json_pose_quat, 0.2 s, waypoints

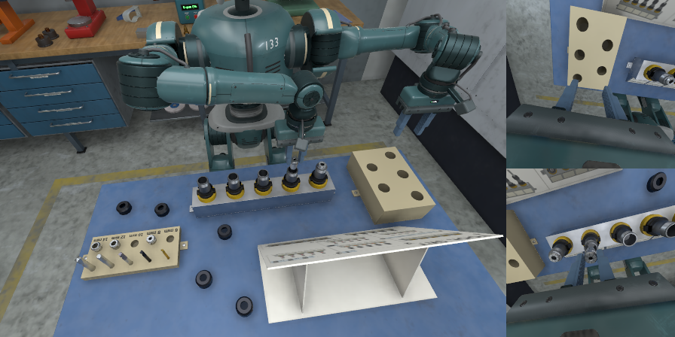R 326 92 191, 0 0 -100, -1 -100 0, 23. L 316 397 237, 0 0 -100, -8 -100 0, 46. Base. Camera 760 -64 690, -64 6 -77, 13 99 -3
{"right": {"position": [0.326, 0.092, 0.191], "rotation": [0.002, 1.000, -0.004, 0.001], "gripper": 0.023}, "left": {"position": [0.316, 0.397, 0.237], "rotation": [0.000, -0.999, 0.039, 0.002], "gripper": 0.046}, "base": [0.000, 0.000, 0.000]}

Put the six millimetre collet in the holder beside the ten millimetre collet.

{"right": {"rotation": [0.004, 1.000, -0.005, 0.005], "gripper": 0.012}, "left": {"position": [0.315, 0.398, 0.237]}}
